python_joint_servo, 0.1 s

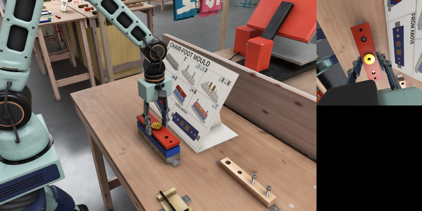R joints 8 20 -1 119 1 41 -100, 434 -64 971, 0 0 -100, 100 0 0, 53. Torso joints 394. Base. Camera 83 -696 1506, 42 74 -53, 86 -52 -4
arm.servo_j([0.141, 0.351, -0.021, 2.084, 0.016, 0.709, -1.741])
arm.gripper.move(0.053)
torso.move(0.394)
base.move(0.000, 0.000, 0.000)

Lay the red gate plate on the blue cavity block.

arm.servo_j([0.142, 0.353, -0.020, 2.085, 0.015, 0.706, -1.744])
arm.gripper.move(0.044)
